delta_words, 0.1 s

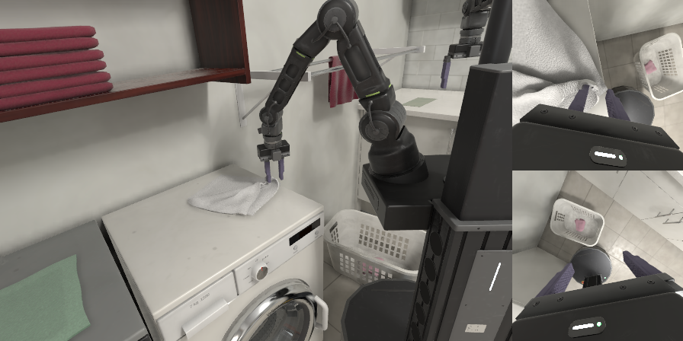R 777 233 1102, 0 100 0, 99 0 -11, 110. L 23 486 942, -2 99 13, 97 -1 24, 39. Camera 1377, -4 43 90, 99 10 0

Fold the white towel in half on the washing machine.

R right 0 tipaway 0 L left 4 up 21 near 5 tipaway 1 ccw 7 tipright 1
